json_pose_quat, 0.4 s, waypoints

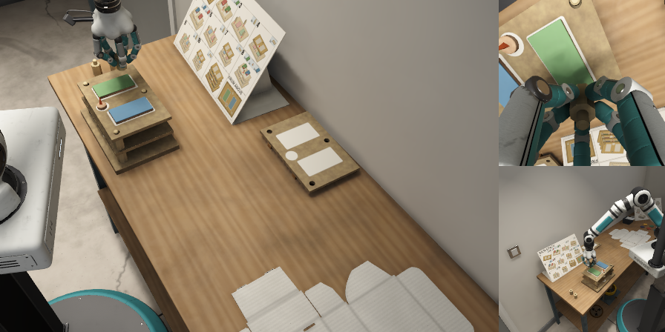R 264 504 193, 0 0 -100, 85 53 0, 22, tips 0 -18 146, 18 -6 146, 12 16 146, -11 15 146, -17 -5 146. Base. Camera 404 -531 984, 13 62 -77, 99 -16 4
{"arm": {"position": [0.264, 0.504, 0.193], "rotation": [0.002, 0.482, 0.876, 0.001], "gripper": 0.022, "thumb": [0.000, -0.018, 0.146], "index": [0.018, -0.006, 0.146], "middle": [0.012, 0.016, 0.146], "ring": [-0.011, 0.015, 0.146], "little": [-0.017, -0.005, 0.146]}, "base": [0.000, 0.000, 0.000]}

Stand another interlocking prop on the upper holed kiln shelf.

{"arm": {"position": [0.162, 0.501, 0.201], "rotation": [0.000, 0.465, 0.885, 0.002], "gripper": 0.007, "thumb": [0.000, -0.008, 0.141], "index": [0.004, -0.001, 0.138], "middle": [0.003, 0.004, 0.139], "ring": [-0.002, 0.003, 0.139], "little": [-0.002, 0.000, 0.138]}}
